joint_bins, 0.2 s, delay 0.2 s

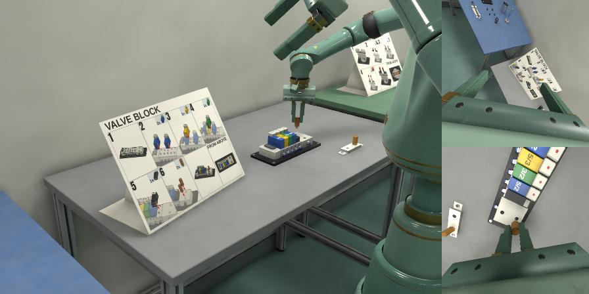R joints 65 55 -90 92 -130 81 -84, 431 -335 100, -1 0 -100, 98 18 -1, 16. L joints 0 75 47 134 120 -118 -78, 362 424 510, 72 2 -70, 36 -87 34, 110. Torso joints 494. Base. Camera 199 1201 624, 30 -87 -38, -95 -32 0

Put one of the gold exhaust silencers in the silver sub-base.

128 128 128 128 128 128 128 0 128 128 128 128 128 128 128 255 128 128 128 128
